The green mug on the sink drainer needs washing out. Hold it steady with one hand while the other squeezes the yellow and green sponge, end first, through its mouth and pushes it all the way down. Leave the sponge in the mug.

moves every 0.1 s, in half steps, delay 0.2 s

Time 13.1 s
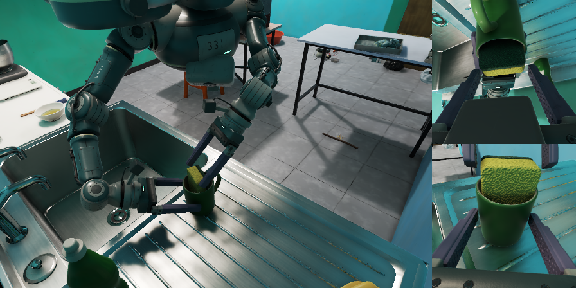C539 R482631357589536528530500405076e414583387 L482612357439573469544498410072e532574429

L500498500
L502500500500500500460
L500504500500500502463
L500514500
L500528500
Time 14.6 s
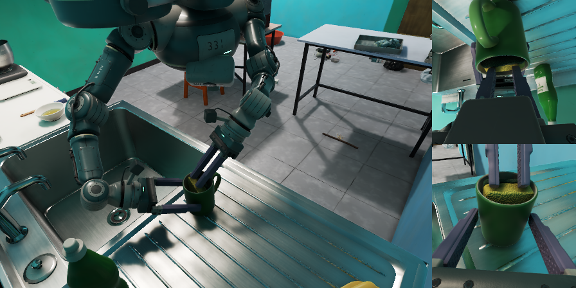C539 R482631357589536528530500405076e414583387 L482618357438572469544499410024e531576430

L504458502500500498500
L508444504500500498540e522484497
L514440506500500500540e528484499
L520444511500500500540e530486501
R494498498 L524454513500500500540
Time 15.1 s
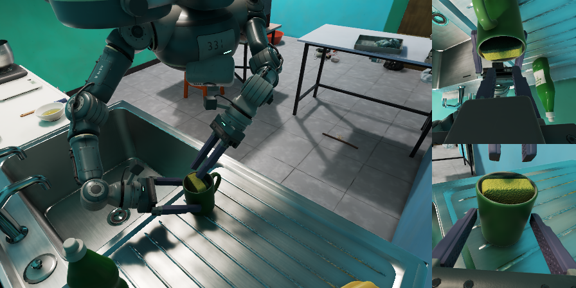C539 R482631357589536528530500405080e414583387 L483609357439573469544499410024e533574429

R484492494 L524466513500500500540
R470484489 L516478508500500502540
R458478487 L510488506
R452476485
R452476485
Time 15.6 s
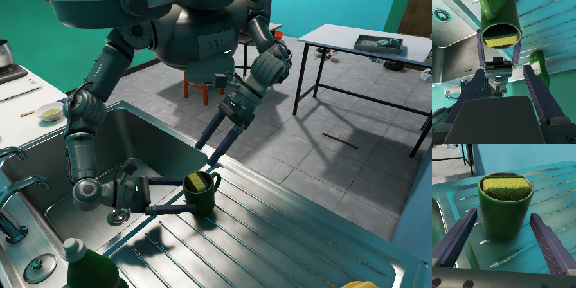C539 R478629356589536528530500405080e413582387 L488600360439572468545499411062e540572430

R464482489
R478488493
L500498500
hold
R500500500 L500500500
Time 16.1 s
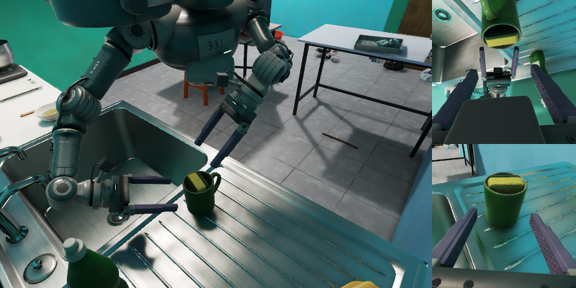C539 R468624353589536528530500405080e411579386 L489599360439572469545499410080e540572430

hold
hold
hold
hold
hold
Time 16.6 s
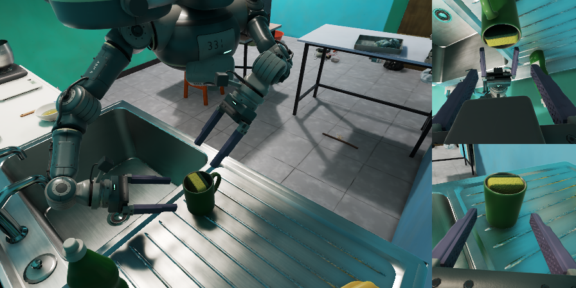C539 R468624353589536528530500405080e411579386 L489599360439572469545499410080e540572430

hold
hold
hold
hold
hold
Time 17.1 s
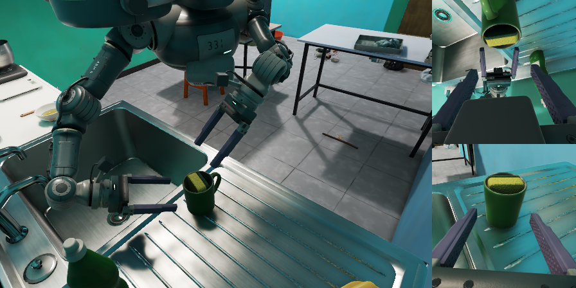C539 R468624353589536528530500405080e411579386 L489599360439572469545499410080e540572430

done
